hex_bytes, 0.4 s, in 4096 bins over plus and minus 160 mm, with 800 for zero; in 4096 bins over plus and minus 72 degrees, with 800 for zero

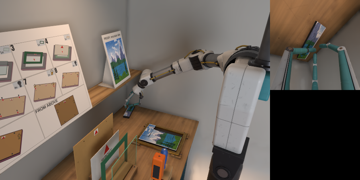R -24 723 1336, -41 89 19, -87 -45 20, 21, tips 0 -2 189, 21 12 199, -21 12 200. Base. Camera 775, 1 40 91, 100 -3 0

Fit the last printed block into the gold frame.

81177A971800800800DE580085E7E5800800800800800800800800800
